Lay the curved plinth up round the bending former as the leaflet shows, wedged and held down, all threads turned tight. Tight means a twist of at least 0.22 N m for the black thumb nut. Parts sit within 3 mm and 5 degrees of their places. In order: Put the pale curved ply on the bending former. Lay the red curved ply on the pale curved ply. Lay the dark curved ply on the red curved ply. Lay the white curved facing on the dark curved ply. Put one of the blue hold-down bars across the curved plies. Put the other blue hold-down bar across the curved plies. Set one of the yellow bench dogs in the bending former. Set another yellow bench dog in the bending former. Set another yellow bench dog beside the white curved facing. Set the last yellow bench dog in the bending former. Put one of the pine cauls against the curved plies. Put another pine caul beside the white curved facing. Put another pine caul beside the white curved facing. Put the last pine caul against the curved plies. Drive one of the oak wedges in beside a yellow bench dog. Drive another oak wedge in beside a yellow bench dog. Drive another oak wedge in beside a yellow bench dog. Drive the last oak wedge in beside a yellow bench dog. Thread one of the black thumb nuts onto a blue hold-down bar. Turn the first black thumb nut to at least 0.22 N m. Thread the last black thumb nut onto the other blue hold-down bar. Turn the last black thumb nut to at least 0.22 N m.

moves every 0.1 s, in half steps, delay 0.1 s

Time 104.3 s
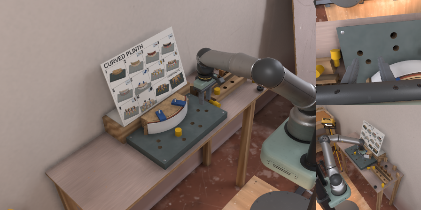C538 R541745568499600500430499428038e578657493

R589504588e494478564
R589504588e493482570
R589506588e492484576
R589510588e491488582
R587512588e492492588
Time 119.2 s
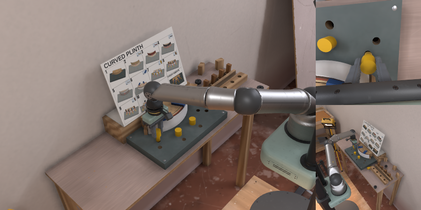C538 R482756523500600500430500428028e563685484

R500522500
R500528500
R500528500
R500522500
R500514500
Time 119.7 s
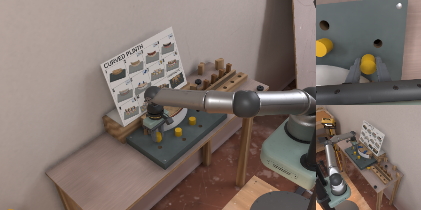C538 R482763523500600500430500428028e562688484

R498510500
hold
hold
R500502498500500500540
hold
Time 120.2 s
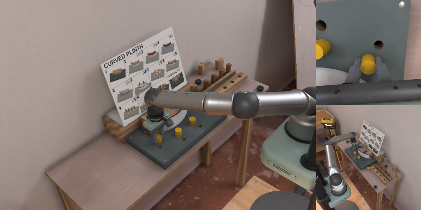C538 R482764523500600500430500428028e561688483

hold
hold
R500496502
R500476502
R504456503500498500500
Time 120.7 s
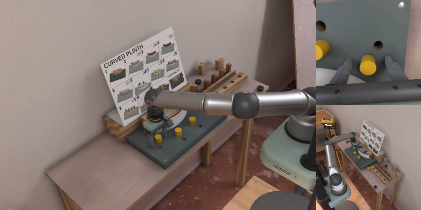C538 R482764523500600500430500428068e562688484

R529444509500488500500
R555442521500476500500
R584460532500466500500
R600484539500458500500
R608494543500452498500
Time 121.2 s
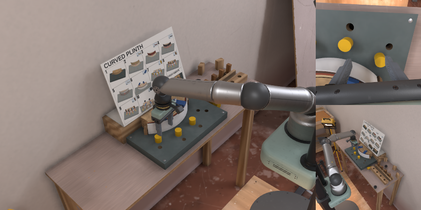C538 R496751528499600500447499415068e573672481

R609496547500450498500e553440500
R605500557500450498500
R600504566500450498500
R589508576502450498500
R582514585502448500500
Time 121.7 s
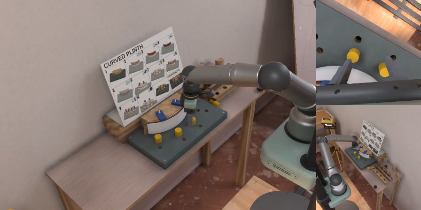C538 R524751544500600499491499400068e584656487

R570518593500448500500
R561522599500450498500
R552526601502452498500
R546526602502454500500
R543526598500458500500
